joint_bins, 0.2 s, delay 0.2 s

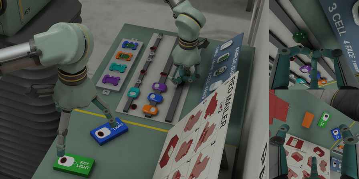R joints 114 64 -99 96 -123 126 78, 464 -411 220, 0 0 -100, 0 100 0, 142, tips 0 -82 147, 71 41 147, -71 41 147. L joints 82 16 -91 68 -127 101 20, 595 92 7, 0 0 -100, 100 -1 0, 13, tips 0 5 131, 17 -9 132, -17 -9 132. Torso joints 294. Camera 821 -1009 946, -26 70 -66, 93 36 2

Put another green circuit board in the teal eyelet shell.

128 128 128 128 128 128 128 255 128 128 128 128 128 128 128 128 128 128 128 128 127 128 128 128 0 128 128 128 128 128 128 128 128 128 128
